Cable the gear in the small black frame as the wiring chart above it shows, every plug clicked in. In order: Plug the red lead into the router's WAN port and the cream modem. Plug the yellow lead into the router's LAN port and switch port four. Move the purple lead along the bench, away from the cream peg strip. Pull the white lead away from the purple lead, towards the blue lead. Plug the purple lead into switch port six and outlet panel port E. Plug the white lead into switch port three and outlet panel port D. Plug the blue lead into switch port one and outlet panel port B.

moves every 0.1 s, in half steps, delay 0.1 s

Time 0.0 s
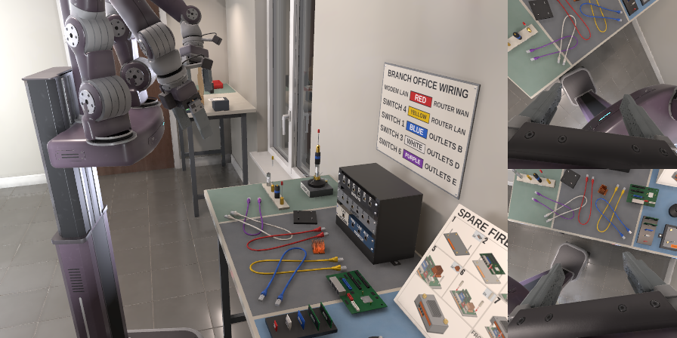C522 R463576497529593521561500420094e403479515 L452568589510592463448473419094e388479609

hold
R500494500 L500494500
R500478500e498482501 L500480500e498482501
R500462500e500464500 L501462502e500464500
R498456501e500456500 L501454502e500456500
R499460502e500458500 L498458501e500458500
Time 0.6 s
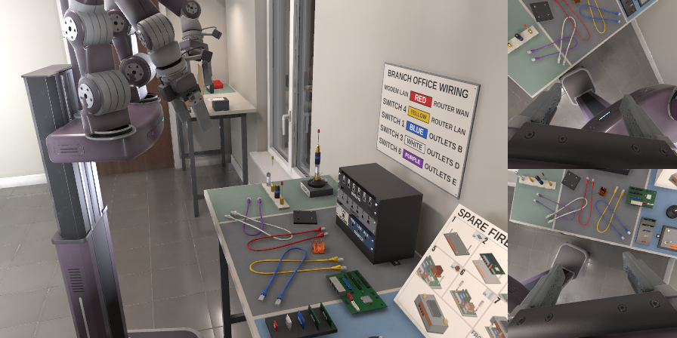C522 R463570496529593521561500420094e402475515 L453563589510592463448473419094e388475609

R501468502e503462497 L500468500e504462501
R500484500 Le504478501
hold
hold
hold
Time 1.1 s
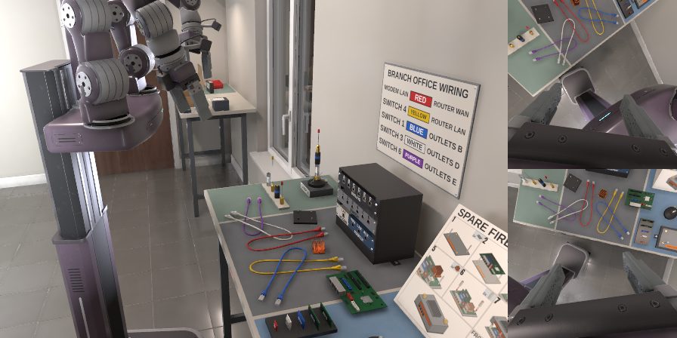C522 R463565496529593521561500420094e403468515 L453558589510592463448473419094e388468609

L498498501
hold
B506497500
B515492501
B526487502
B536483503
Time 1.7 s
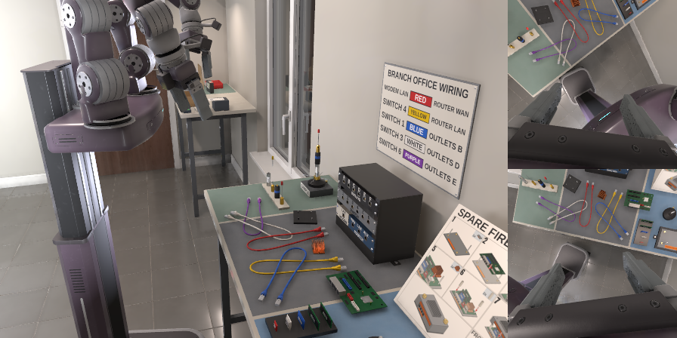C522 R464564496529593521561499421094e405468513 L453557588510592462447473419094e391468608

B545478503
B552475503
B556473504
B558472504
B558471504
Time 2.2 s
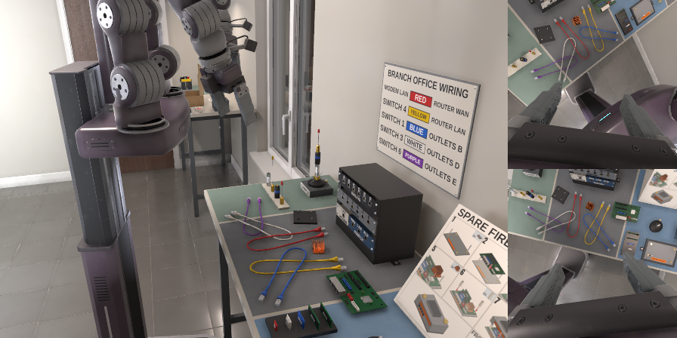C522 R492565485528593522562500421094e431468502 L480558577510592463449473419094e416468597

B556473504
B552475504
B546478503
B538481502
B528486502
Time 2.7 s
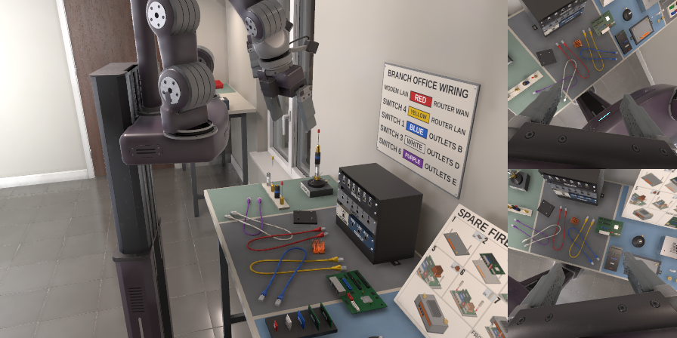C522 R523565473528593522563500422094e461468490 L510558565511592463450473418094e444468584

B518491502
B508497501
hold
hold
hold
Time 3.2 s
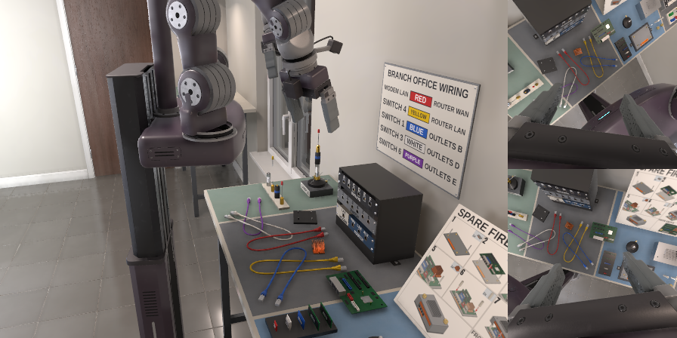C522 R531565470528593522563500422094e470468487 L518557562511592463450473418094e452468581

hold
hold
hold
hold
hold
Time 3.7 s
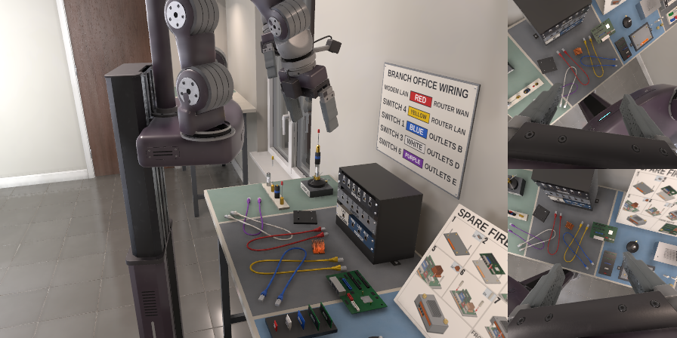C522 R532565470528593522563500422094e470468487 L518557562511592463450473418094e453468581

hold
R499510513502490499460 L502510506502506499460
R504524522504480499460 L507522509506512498460
R507534531503472497460 L510532512507518496460
R508540537503466497473 L513538515509522495478
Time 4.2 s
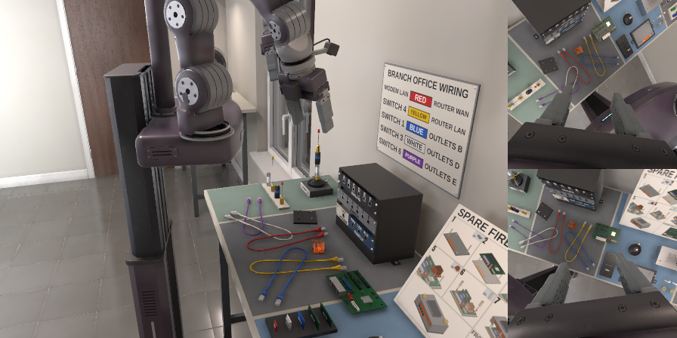C522 R531567473527593525569500427059e473468485 L518560563510593464446475419054e456468581

R506544542505462496500 L513542517509526495500
R506544542505462496500 L511542518511526495500
R503542541505464496500 L509544518511526495500
R503542541505464496500 L509544518511526495500
R503544541505462496500 L512542520511526495500
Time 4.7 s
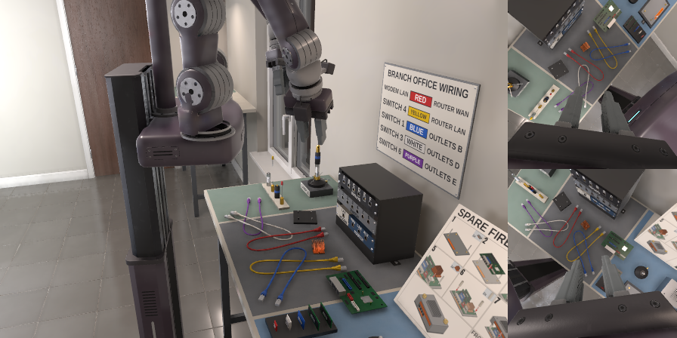C522 R533579483518591536589501454032e485471479 L521571567506595471428484433032e468468582

R503544541505462496500 L512542520511526495500
R503544541503462497500 L512544520511526495500
R503544539501462498500 L511544518511524495500
R502544537499462498500 L511542518511526495500
R502544537498464499500 L509542518511526495500
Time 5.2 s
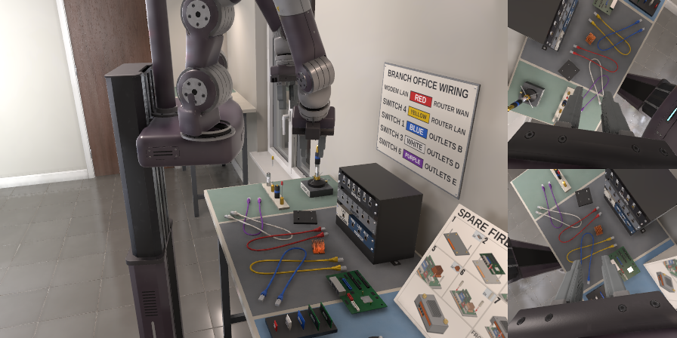C522 R534592494505590543599500488032e501478477 L525583572503598479413493451032e482471582

R502544537496464499500 L509542518511526495500
R502542535495464497500 L511542518509524495500
R502544535495462497500 L509542518509526495500e540524501
R502544535496462499500 L510542520511526495500
R504542534495464497500 L512542520511526495500
